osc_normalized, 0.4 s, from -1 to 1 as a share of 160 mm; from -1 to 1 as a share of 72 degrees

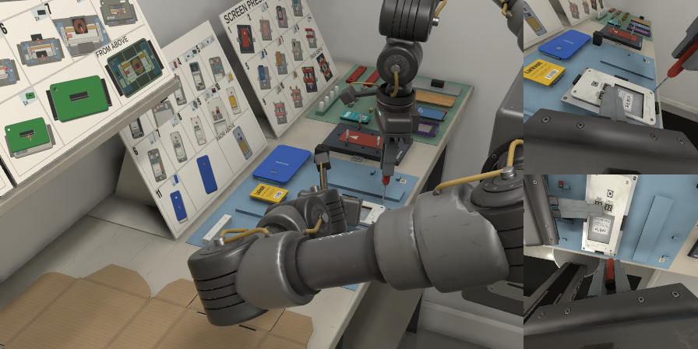R 362 -260 110, 0 0 -100, 46 -89 0, 14. L 440 -209 34, 19 -88 -42, -98 -21 0, 0. Base. Camera 17 1048 823, 36 -79 -49, -90 -43 4

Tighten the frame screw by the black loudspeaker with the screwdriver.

[0.004, -0.001, -0.049, 0.000, 0.000, 0.058, 1.00, 0.000, 0.000, 0.000, 0.000, 0.000, 0.000, 1.00, 0.000, 0.000, 0.000]
